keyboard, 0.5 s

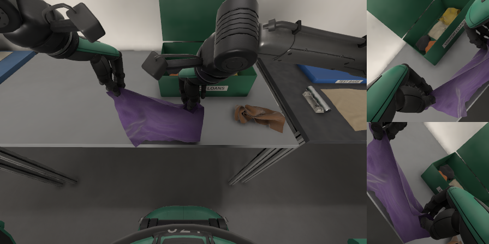R 17 278 262, 2 100 -8, -35 8 93, 0, tips 16 42 122, 21 57 125, 4 57 125, -13 53 121, -28 55 110. L -165 234 273, -2 100 -7, -30 -7 -95, 0, tips 16 -41 125, 21 -52 126, 4 -49 126, -13 -47 122, -28 -49 110. Base. Head 0 46. Camera 473, 0 81 59, 100 0 0

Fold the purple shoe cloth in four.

R> a1 f34 w62 k1 l1 x1 L> a1 f34 w58 k1 j1
